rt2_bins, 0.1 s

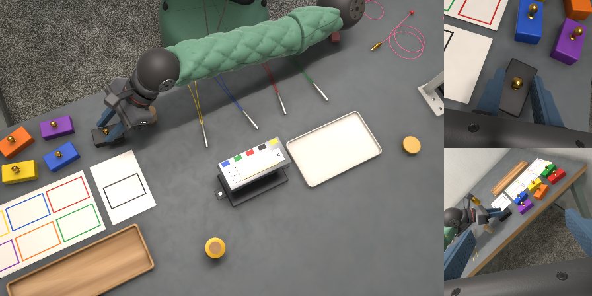R 692 -220 287, 72 60 -36, 48 -80 -37, 110. L 891 164 46, 62 -36 -70, -50 -86 0, 32. Camera 1070 495 882, -31 -9 -95, -47 88 7

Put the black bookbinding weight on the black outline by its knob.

0 128 128 128 128 128 128 0 128 128 128 128 128 128 255
